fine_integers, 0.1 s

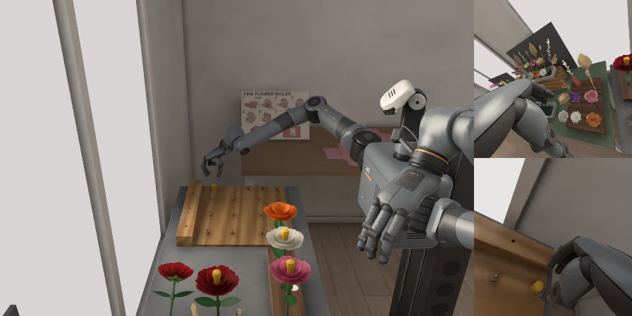R 651 -521 97, 0 0 -100, 94 -34 0, 36, tips 17 20 124, 26 73 124, 6 73 125, -13 40 67. L 299 478 472, 1 0 -100, -82 -58 -1, 96, tips 17 13 122, 29 -106 123, 6 -107 125, -18 -107 121. Base. Camera 594 1067 910, -3 -91 -42, -100 4 -1
65135,-52078,9732,25708,18025,5,3640,1702,2031,12353,2592,7311,12449,560,7331,12457,-1310,4018,6686,29946,47789,47197,-27834,14441,-46,9600,1686,1264,12196,2906,-10597,12349,560,-10689,12459,-1799,-10702,12099,0,0,0

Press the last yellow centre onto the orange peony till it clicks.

65207,-52354,9670,25686,17997,-1,3629,1712,2072,12351,2555,7271,12445,560,7287,12453,-1311,4018,6696,29933,47832,47175,-27836,14443,-45,9600,1684,1264,12196,2906,-10597,12349,560,-10689,12459,-1799,-10703,12099,5,-1,2
